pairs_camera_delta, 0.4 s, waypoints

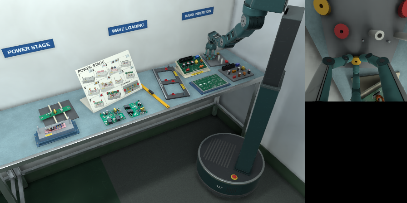R 489 -377 2256, 1 79 62, -22 60 -77, 19, tips 0 -19 151, 16 9 151, -15 9 151. Base. Camera 1145, -1 -78 -62

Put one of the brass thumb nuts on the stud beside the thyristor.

position x=-2 y=-16 z=-16 grip=-15 thumb thumb_x=+0 thumb_y=+6 thumb_z=-3 index index_x=-8 index_y=-4 index_z=-3 middle middle_x=+9 middle_y=-5 middle_z=-5 | base forward=+0 left=+0 turn_left=+0.0
